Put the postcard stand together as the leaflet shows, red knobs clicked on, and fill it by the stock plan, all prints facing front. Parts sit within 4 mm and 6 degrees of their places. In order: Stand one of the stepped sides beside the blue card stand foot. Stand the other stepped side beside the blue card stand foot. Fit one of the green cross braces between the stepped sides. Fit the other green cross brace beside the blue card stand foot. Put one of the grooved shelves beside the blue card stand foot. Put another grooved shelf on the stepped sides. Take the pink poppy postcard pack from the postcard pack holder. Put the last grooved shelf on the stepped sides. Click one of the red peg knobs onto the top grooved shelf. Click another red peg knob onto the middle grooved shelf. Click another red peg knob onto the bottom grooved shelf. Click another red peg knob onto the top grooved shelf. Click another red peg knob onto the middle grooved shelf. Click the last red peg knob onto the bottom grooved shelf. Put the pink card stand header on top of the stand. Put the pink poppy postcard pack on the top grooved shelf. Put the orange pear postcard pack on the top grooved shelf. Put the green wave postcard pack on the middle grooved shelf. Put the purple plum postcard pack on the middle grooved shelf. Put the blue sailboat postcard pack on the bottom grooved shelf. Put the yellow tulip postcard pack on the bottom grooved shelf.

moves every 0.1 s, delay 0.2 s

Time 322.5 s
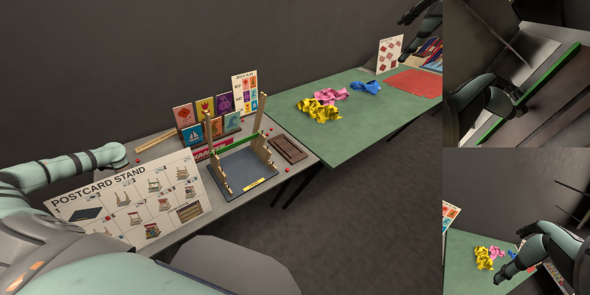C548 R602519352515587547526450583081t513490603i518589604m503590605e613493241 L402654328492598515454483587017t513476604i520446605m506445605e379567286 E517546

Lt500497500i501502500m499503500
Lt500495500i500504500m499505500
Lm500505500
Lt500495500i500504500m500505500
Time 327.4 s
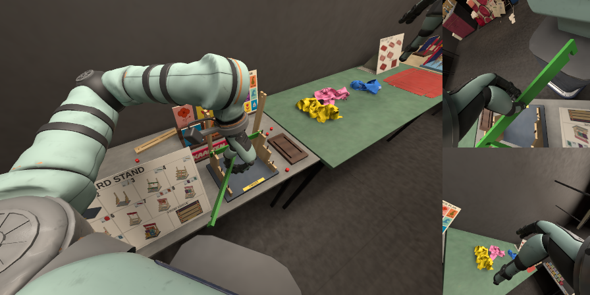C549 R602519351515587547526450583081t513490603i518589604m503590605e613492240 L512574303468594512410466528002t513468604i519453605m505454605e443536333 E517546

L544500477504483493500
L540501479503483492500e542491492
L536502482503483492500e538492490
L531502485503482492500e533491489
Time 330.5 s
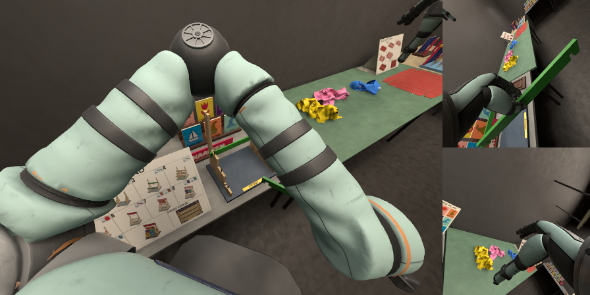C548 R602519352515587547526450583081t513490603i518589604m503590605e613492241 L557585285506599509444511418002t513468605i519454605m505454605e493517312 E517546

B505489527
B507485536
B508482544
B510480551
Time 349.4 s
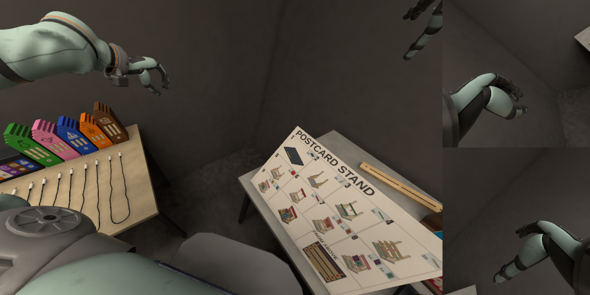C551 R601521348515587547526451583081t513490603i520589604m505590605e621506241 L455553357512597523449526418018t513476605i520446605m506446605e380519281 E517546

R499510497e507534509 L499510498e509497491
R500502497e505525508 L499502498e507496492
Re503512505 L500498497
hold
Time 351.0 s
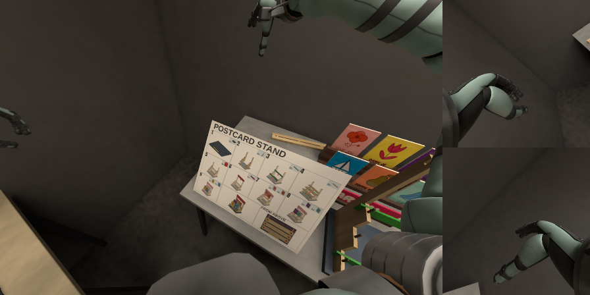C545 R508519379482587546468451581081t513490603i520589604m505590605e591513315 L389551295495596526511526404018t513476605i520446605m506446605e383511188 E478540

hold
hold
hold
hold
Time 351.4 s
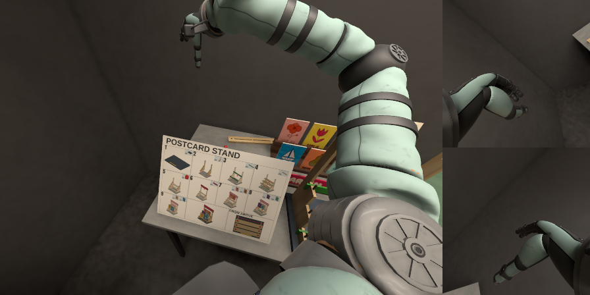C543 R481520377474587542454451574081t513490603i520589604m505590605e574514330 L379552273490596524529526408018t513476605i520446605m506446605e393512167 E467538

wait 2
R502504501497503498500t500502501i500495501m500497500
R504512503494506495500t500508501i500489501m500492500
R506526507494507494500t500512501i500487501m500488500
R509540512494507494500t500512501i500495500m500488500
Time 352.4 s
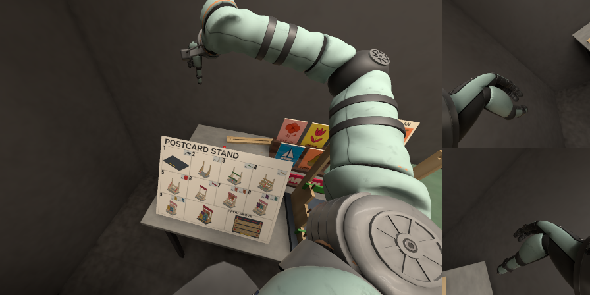C543 R485539384489594533460466585060t513504606i520577606m505577605e572519333 L379552272490596524529526408018t513476605i520446605m506446605e394512166 E467538

R518540521496505496500t500499499i500499500
R519539522496505496500
R520539523496505496500t500501499e498512504
R521538524497505496500t501516500i500491500m500491499e499511503
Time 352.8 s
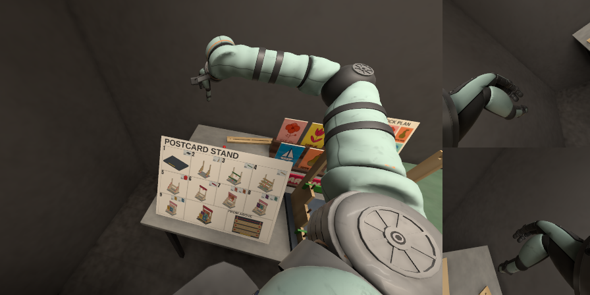C543 R493559393498596527465474590059t513503605i520574606m505574605e573526335 L379552272490596524529526408018t513476605i520446605m506446605e394511166 E467538

R522537524497505496500t500501500i500500499m500501500
R523536523497505497500i500501500m500502500
R525536523497506497500i500505500
R526535523497506496500
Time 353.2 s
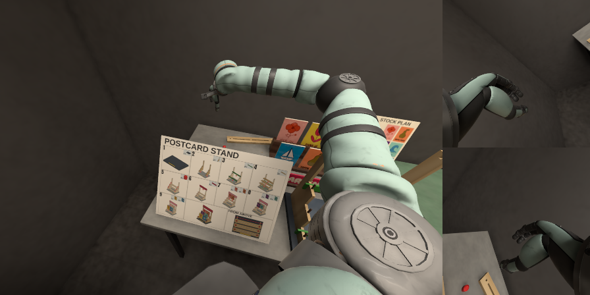C543 R502576404506598521471481594049t513509605i520571605m505571605e572531336 L379551272490596524529526408018t513476605i520446605m506446605e394511166 E467538

R527534523497505496500
R528534522497505497500
R529534520498505497500
R531533519498506496500
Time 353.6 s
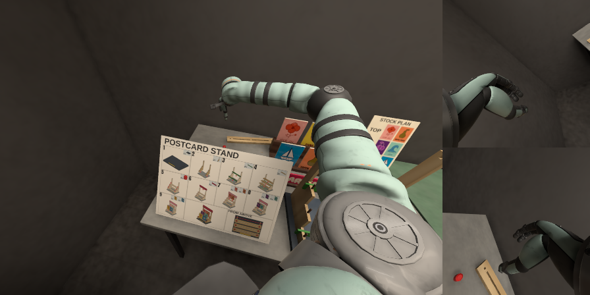C543 R515593414513598515478488597058t513504605i520575606m505575605e570539338 L379551272490596524529526408018t513476605i520446605m506446605e394511166 E467538

R534532518497506496500
R535531515497506497500
R536531511497506497500e493516502
R538530508498506496500
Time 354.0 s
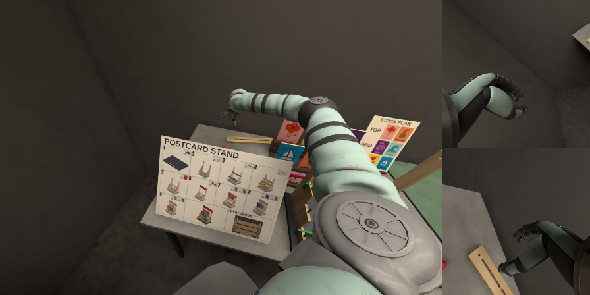C543 R529608423519598509486494599058t513504605i520575606m505575605e568547339 L379551272490596524529526408018t513476605i520446605m506446605e394511166 E467538

R537527503498506497500
R536525498498507497500
R529520494499506498500
R519514493499504499500
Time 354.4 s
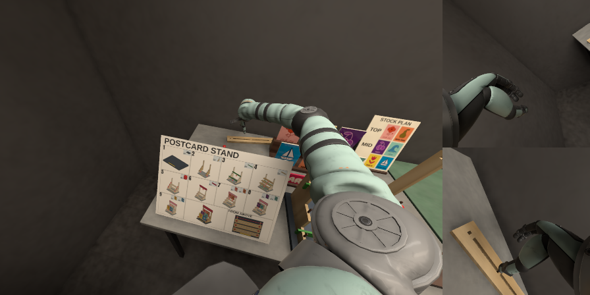C543 R546622425524597502496499600058t513504605i520575606m505575605e568553338 L379551272490596524529526408018t513476605i520446605m506446605e394511166 E467538

R509506495
R503501497500501499500
hold
hold
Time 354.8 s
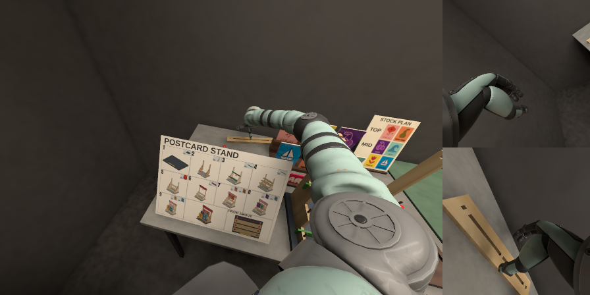C543 R553627423526597500501500600058t513504605i520575606m505575605e570555338 L379551272490596524529526408018t513476605i520446605m506446605e394511166 E467538

hold
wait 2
R499498499
R498498498
hold
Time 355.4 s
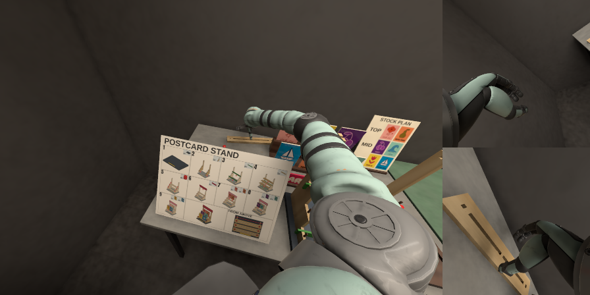C543 R553627423526597500501500600058t513504605i520575606m505575605e569555338 L379551272490596524529526408018t513476605i520446605m506446605e394511166 E467538

R500498499
hold
hold
R503505499
R506513500
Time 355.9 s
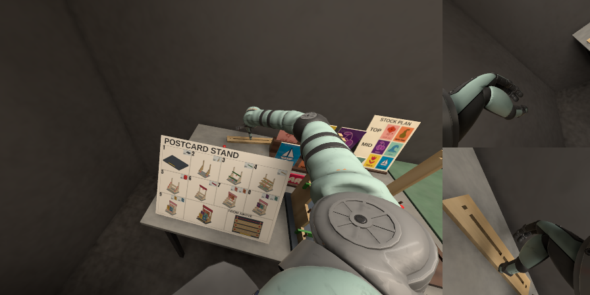C543 R552627423526597500501500600058t513504605i520575606m505575605e569555338 L379551272490596524529526408018t513476605i520446605m506446605e394511166 E467538

R507516500500500501500
R506515499
R505514499
R504512499
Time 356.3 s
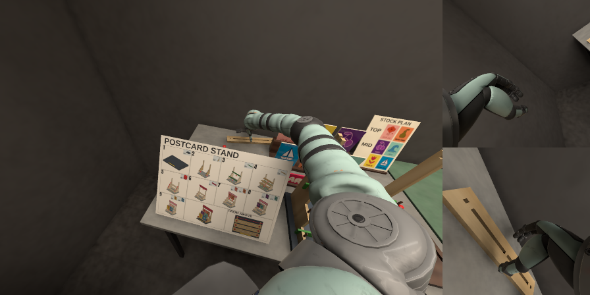C543 R555633423525597500501500600058t513504605i520575606m505575605e568559338 L379551272490596524529526408018t513476605i520446605m506446605e394511166 E467538

R503506499
hold
hold
hold
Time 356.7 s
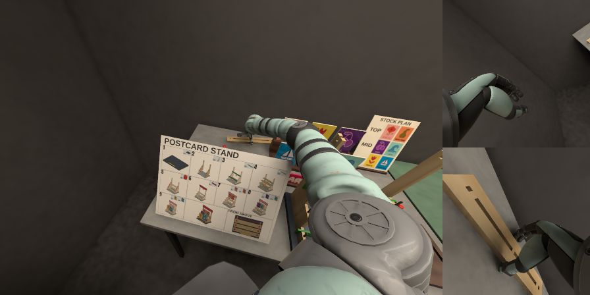C543 R556638424525597500501500600058t513504605i520575605m505575605e567562338 L379551272490596524529526408018t513476605i520446605m506446605e394511166 E467538

Rt500502500i500498500m500497500
Rt500504500i500496500m500495500
Rm500495500
Rt500504500i500495500m500495500
Rt500504500m500495500
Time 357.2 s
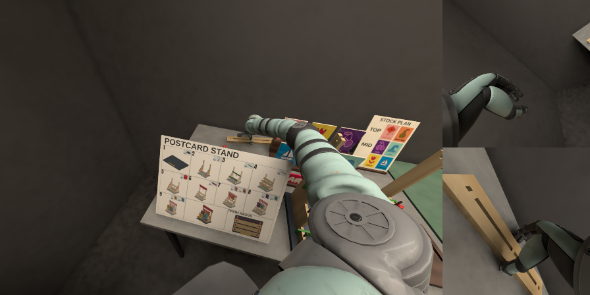C543 R556638424525597500501499600053t513507605i520574605m505571605e567562338 L379551272490596524529526408018t513476605i520446605m506446605e394511166 E467538

Rt500499500m500495500
Ri500495500m500495500
Rm500495500
Ri500495500m500501500
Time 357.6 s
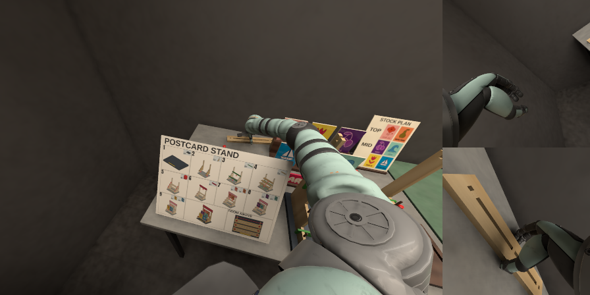C543 R556638424525597500501499600049t513508605i520573605m505565605e567562338 L379551272490596524529526408018t513476605i520446605m506446605e394511166 E467538

Ri500495500m500502500
hold
Ri501495500
Ri501495500
hold
Ri500495500
Ri500495500
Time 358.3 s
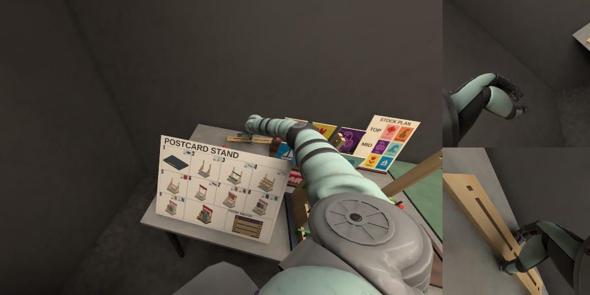C543 R556638424525597500501499600049t513506605i520569605m505566605e567562338 L379551272490596524529526408018t513476605i520446605m506446605e394511166 E467538

Ri500495500
Ri500495500
Ri500495500
Ri500495500
Rt500501500i500499500m500499500
Rt500506500i500498500m500497499
Rt500510500i500496500m500495499
Rt500510499i500495500m500495499
R500499498t500509499i500493499m500494499
R500495498m500493499
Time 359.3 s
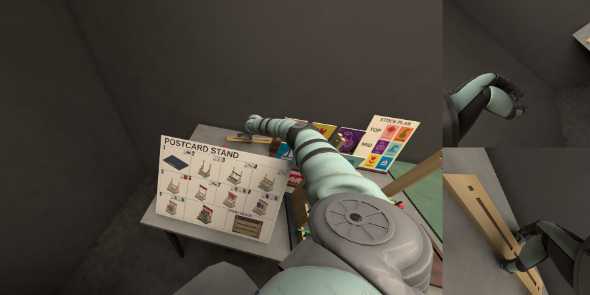C543 R556638424525597500501499600044t513510605i520568605m505565605e567562338 L379551272490596524529526408018t513476605i520446605m506446605e394511166 E467538

R500489498t500508499i500494499m500492498
R500483498t500509499i500496500m500493499
R501479498t500510499
R500479498
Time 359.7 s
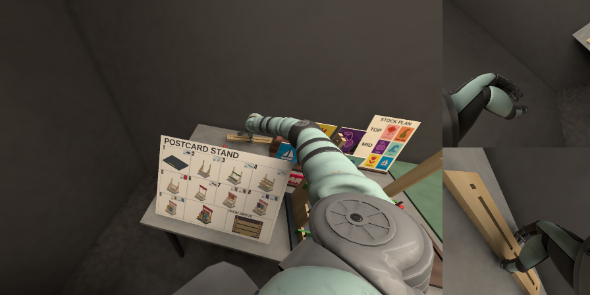C543 R556634423525597500501500600042t513510604i520564605m506564605e569559337 L379551272490596524529526408018t513476605i520446605m506446605e394511166 E467538

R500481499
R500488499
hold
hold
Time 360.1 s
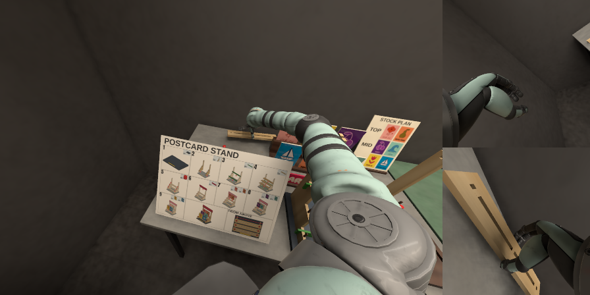C543 R556627424525597500501500600042t513510604i520565605m506564606e571555337 L379551272490596524529526408018t513476605i520446605m506446605e394511166 E467538

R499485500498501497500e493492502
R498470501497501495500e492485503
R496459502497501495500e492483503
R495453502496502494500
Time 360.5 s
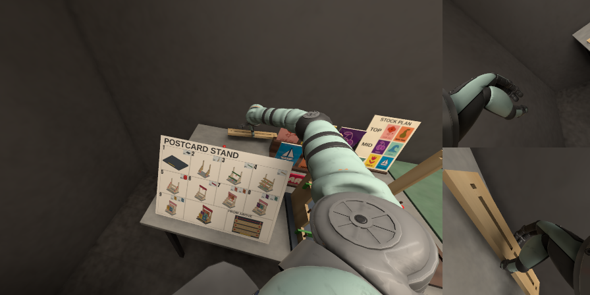C543 R555622424529596497502502600042t513510604i520565605m506564606e570552338 L379551272490596524529526408018t513476605i520446605m506446605e394511166 E467538

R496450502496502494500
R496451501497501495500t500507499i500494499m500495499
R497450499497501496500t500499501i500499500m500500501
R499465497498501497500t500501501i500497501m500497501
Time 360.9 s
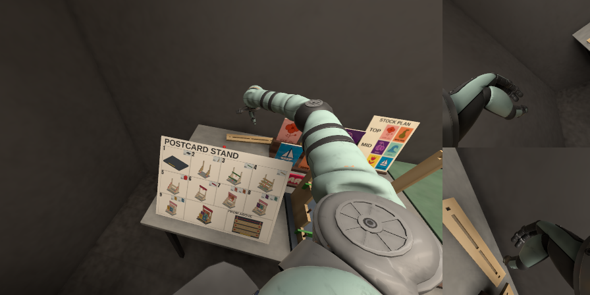C543 R554601425536593491505507600027t513520603i520560605m505557604e567544339 L379552272490596524529526408018t513476605i520446605m506446605e394511166 E467538

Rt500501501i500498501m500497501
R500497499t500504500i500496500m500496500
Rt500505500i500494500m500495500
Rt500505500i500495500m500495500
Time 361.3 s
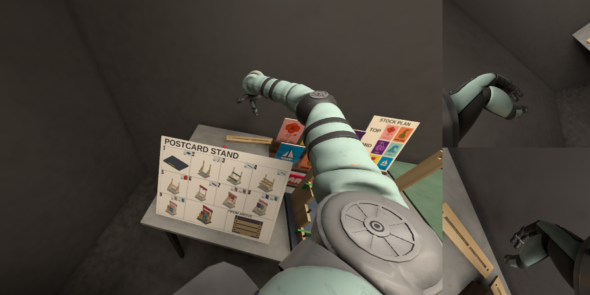C543 R553592425539592489506509599022t513521604i520557605m505554605e566540339 L379552272490596524529526408018t513476605i520446605m506446605e394511166 E467538

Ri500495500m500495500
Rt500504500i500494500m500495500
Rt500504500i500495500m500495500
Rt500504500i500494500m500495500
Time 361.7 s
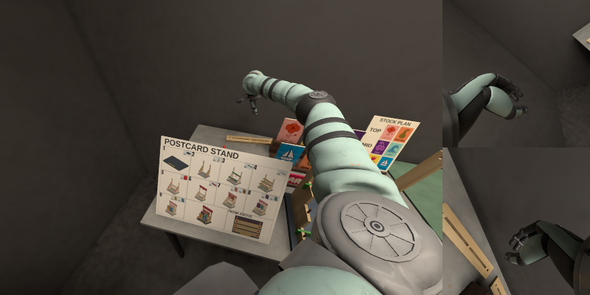C543 R553592425539592489506509599011t513526604i520551605m505548605e566540339 L379552272490596524529526408018t513476605i520446605m506446605e394511166 E467538

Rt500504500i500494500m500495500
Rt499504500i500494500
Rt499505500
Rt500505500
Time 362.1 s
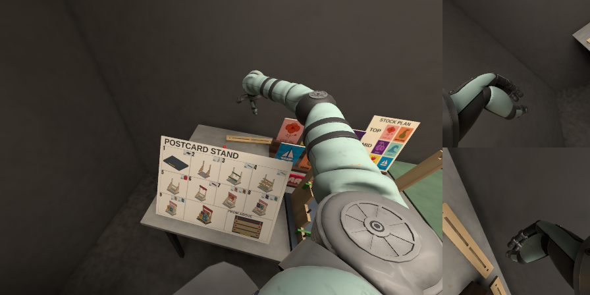C543 R553592425539592489506509599000t513531604i520544606m505543605e566540339 L379552272490596524529526408018t513476605i520446605m506446605e394511166 E467538

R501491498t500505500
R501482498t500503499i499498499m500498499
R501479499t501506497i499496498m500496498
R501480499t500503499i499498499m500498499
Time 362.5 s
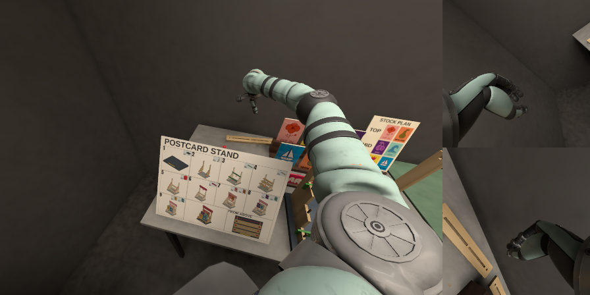C543 R553589425539592490506509599000t513534605i520542606m506542606e566539339 L379552272490596524529526408018t513476605i520446605m506446605e394511166 E467538

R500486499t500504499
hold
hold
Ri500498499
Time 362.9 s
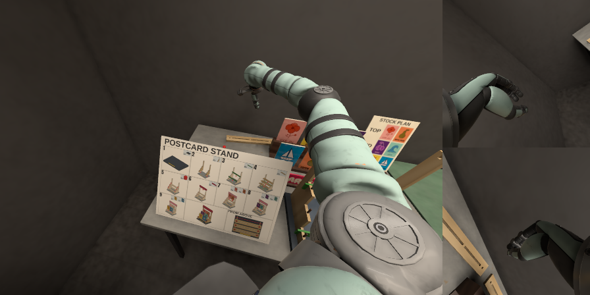C543 R553584425539592489506509599000t513535605i520542605m506542605e566537339 L379552272490596524529526408018t513476605i520446605m506446605e394511166 E467538

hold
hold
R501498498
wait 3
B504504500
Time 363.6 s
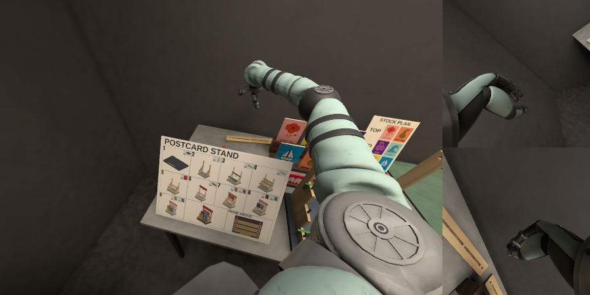C543 R553584425539592489506509599000t513535605i520542605m506542605e566537339 L379552272490596524529526408018t513476605i520446605m506446605e394511166 E467538

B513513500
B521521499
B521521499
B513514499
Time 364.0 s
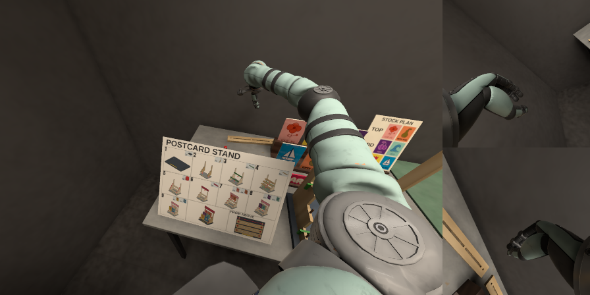C543 R552584425538592490506509599000t513535605i520542605m506542605e563537339 L378551272489596525529527408018t513476605i520446605m506446605e390512167 E467538

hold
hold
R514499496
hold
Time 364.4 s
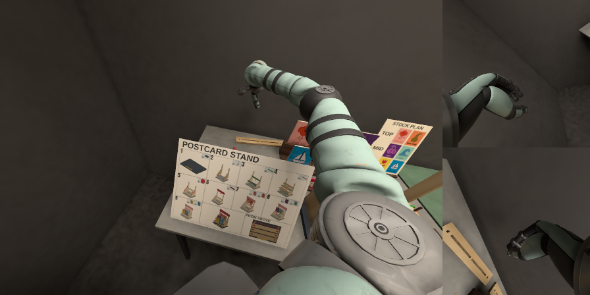C543 R555583425539591489506509599000t513535605i520542605m506542605e570536338 L380552272490596525529526408018t513476605i520446605m506446605e397510165 E467538

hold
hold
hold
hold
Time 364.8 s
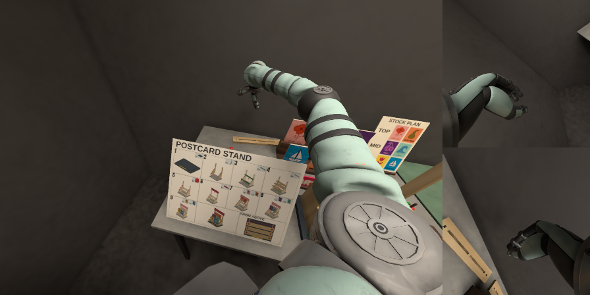C543 R553584425539592489506509599000t513535605i520542605m506542605e566537339 L379552272490597524529526408018t513476605i520446605m506446605e393512166 E467538

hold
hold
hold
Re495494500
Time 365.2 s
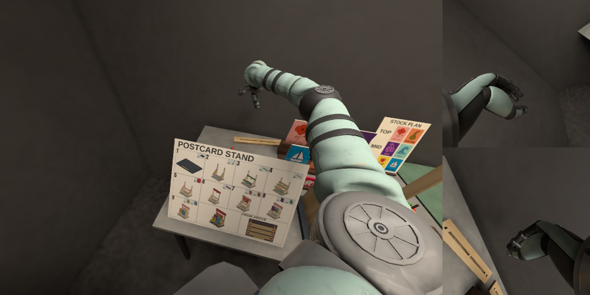C543 R553584425539592490506509599000t513535605i520542605m506542605e566537339 L379551272490596524529526408018t513476605i520446605m506446605e393511166 E467538

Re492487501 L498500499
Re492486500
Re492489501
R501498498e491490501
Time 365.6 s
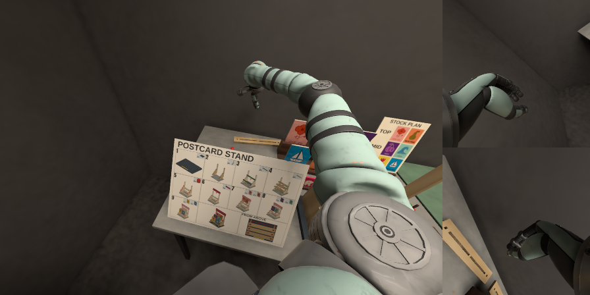C543 R554584425539592489506509599000t513535605i520542605m506542605e565532338 L379552272490596524529526408018t513476605i520446605m506446605e394511166 E467538

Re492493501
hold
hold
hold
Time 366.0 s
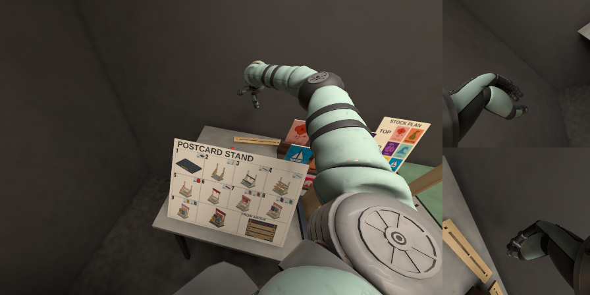C543 R553584425539592489506509599000t513535605i520542605m506542605e562529338 L379552272490596524529526408018t513476605i520446605m506446605e394511166 E467538

hold
R507506495500501505500
R514516492499501510500t500498500i500504501m500504500
R519530490500501511500t500483502i501518503m500518502
R523542490501501511500t500472500i501529501m501525501
